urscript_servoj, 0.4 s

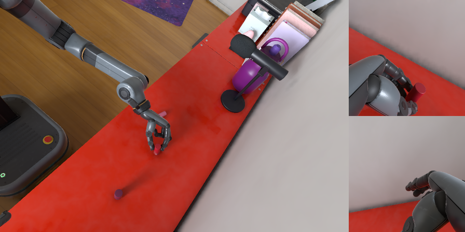R joints 29 56 -12 116 -123 62 -102, 577 -99 937, 24 72 -65, 95 -32 -1, 96, tips 17 -13 122, 29 106 124, 6 107 125, -18 107 121. L joints -2 28 8 92 -131 32 -136, 627 301 707, 57 -62 -55, -74 -67 -1, 16, tips 17 -29 124, 25 -62 126, 6 -62 125, -13 -40 66. Torso joints 491. Camera 673 22 1411, -9 51 -86, 77 58 26
servoj([0.5064, 0.9751, -0.2014, 2.0279, -2.1505, 1.0795, -1.7790]) # right
rq_move(0) # right
set_thumb([0.017, -0.013, 0.122]) # right
set_index([0.029, 0.106, 0.124]) # right
set_middle([0.006, 0.107, 0.125]) # right
set_ring([-0.018, 0.107, 0.121]) # right
servoj([-0.0285, 0.4808, 0.1395, 1.6054, -2.2867, 0.5545, -2.3674]) # left
rq_move(213) # left
set_thumb([0.017, -0.029, 0.124]) # left
set_index([0.025, -0.062, 0.126]) # left
set_middle([0.006, -0.062, 0.125]) # left
set_ring([-0.013, -0.040, 0.066]) # left
set_torso([0.491])

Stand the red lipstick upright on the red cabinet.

rq_move(255) # left
set_thumb([0.018, -0.037, 0.123]) # left
set_index([0.024, -0.054, 0.124]) # left
set_middle([0.006, -0.058, 0.124]) # left
